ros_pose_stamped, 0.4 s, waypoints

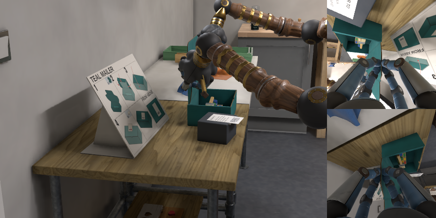R 831 -370 186, 23 51 -83, -40 82 40, 5, tips 0 -12 179, 11 0 179, 2 12 178, -10 0 178. L 829 -18 189, 32 -73 -60, 47 67 -57, 3, tips 0 11 178, 11 -1 178, 1 -11 178, -10 0 177. Base. Camera 556 1637 600, 21 -93 -29, -98 -22 -2
right_pose: {position: {x: 0.8313, y: -0.3700, z: 0.1863}, orientation: {x: -0.168, y: 0.941, z: 0.244, w: 0.164}}
right_gripper: {position: 0.0050}
right_thumb: {thumb_x: 0.0000, thumb_y: -0.0121, thumb_z: 0.1793}
right_index: {index_x: 0.0114, index_y: 0.0004, index_z: 0.1787}
right_middle: {middle_x: 0.0017, middle_y: 0.0125, middle_z: 0.1783}
right_ring: {ring_x: -0.0101, ring_y: -0.0004, ring_z: 0.1781}
left_pose: {position: {x: 0.8294, y: -0.0178, z: 0.1890}, orientation: {x: 0.160, y: 0.880, z: -0.371, w: 0.248}}
left_gripper: {position: 0.0028}
left_thumb: {thumb_x: 0.0000, thumb_y: 0.0109, thumb_z: 0.1780}
left_index: {index_x: 0.0114, index_y: -0.0006, index_z: 0.1775}
left_middle: {middle_x: 0.0014, middle_y: -0.0115, middle_z: 0.1781}
left_ring: {ring_x: -0.0102, ring_y: 0.0003, ring_z: 0.1772}
base: {forward: 0.0000, left: 0.0000, turn_left: 0.000}

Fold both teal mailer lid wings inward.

right_pose: {position: {x: 0.8096, y: -0.3538, z: 0.1866}, orientation: {x: 0.031, y: 0.955, z: 0.206, w: 0.213}}
right_gripper: {position: 0.0001}
right_thumb: {thumb_x: 0.0000, thumb_y: 0.0127, thumb_z: 0.1625}
right_index: {index_x: -0.0213, index_y: 0.0005, index_z: 0.1546}
right_middle: {middle_x: -0.0005, middle_y: -0.0194, middle_z: 0.1557}
right_ring: {ring_x: 0.0195, ring_y: -0.0001, ring_z: 0.1555}
left_pose: {position: {x: 0.8055, y: -0.0364, z: 0.1898}, orientation: {x: -0.026, y: 0.894, z: -0.310, w: 0.322}}
left_gripper: {position: 0.0000}
left_thumb: {thumb_x: 0.0000, thumb_y: -0.0119, thumb_z: 0.1629}
left_index: {index_x: -0.0194, index_y: 0.0003, index_z: 0.1546}
left_middle: {middle_x: -0.0003, middle_y: 0.0210, middle_z: 0.1542}
left_ring: {ring_x: 0.0189, ring_y: -0.0003, ring_z: 0.1554}
